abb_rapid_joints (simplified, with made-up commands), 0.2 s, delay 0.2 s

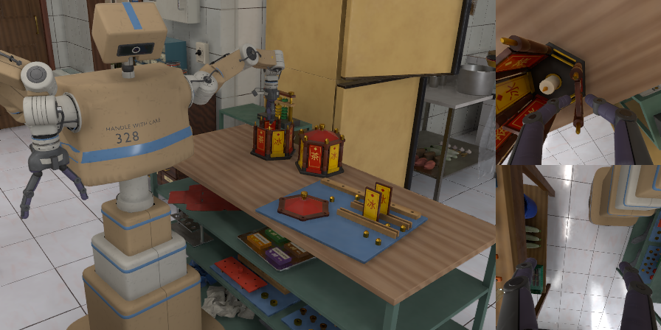R joints -9 138 21 128 -60 38 63, 289 -372 243, 0 0 -100, 0 100 0, 126, tips 0 -74 146, 0 74 147. L joints 48 116 -109 41 -57 58 -3, -106 776 134, 2 -2 -100, -85 53 -3, 21, tips 0 19 146, 0 -19 146. Torso joints 430. Base. Camera 1385 -756 790, -67 63 -38, 68 73 1
T_ROB_R: MoveAbsJ [-8.6,138.0,21.3,128.0,-59.5,37.8,62.9], v10, fine, tool0;
T_ROB_R: g_MoveTo 126.1;
T_ROB_R: Set_thumb [0.0,-74.4,146.1];
T_ROB_R: Set_index [0.0,73.6,146.7];
T_ROB_L: MoveAbsJ [47.5,115.8,-108.8,40.8,-57.0,57.6,-3.0], v10, fine, tool0;
T_ROB_L: g_MoveTo 20.6;
T_ROB_L: Set_thumb [0.0,18.5,146.1];
T_ROB_L: Set_index [0.0,-18.7,146.2];
Set_torso [429.5];
Set_base [0.0,0.0,0.0];

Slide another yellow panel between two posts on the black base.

T_ROB_L: MoveAbsJ [28.9,119.7,-104.2,37.5,-55.3,74.5,-3.4], v400, fine, tool0;
T_ROB_L: g_MoveTo 20.7;
T_ROB_L: Set_index [0.0,-18.8,146.2];
Set_base [-0.2,0.0,0.0];
